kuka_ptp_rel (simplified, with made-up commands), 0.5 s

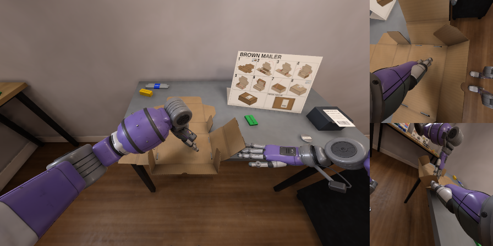R joints 20 86 -34 112 119 -32 -70, 344 -292 883, 5 10 -99, 45 89 11, 27, tips 55 104 74, 26 141 100, 4 149 107, -18 144 98. L joints 64 18 -61 96 47 -101 16, 398 29 874, -39 41 -83, -58 59 56, 29, tips 55 -104 75, 27 -143 97, 4 -153 102, -18 -145 97. Torso joints 482. Base. Head 0 49. Camera 137 0 1370, 66 0 -75, 0 -100 0

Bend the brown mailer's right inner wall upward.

R: PTP_REL {A1 13.73, A2 -10.93, A3 -4.75, A4 7.75, A5 -22.04, A6 -9.08, A7 22.42}
R: GRIP(28.2)
R: SET_middle({middle_x 0.0, middle_y 2.1, middle_z -4.1})
L: GRIP(14.3)
L: SET_middle({middle_x 0.0, middle_y -1.1, middle_z -1.7})
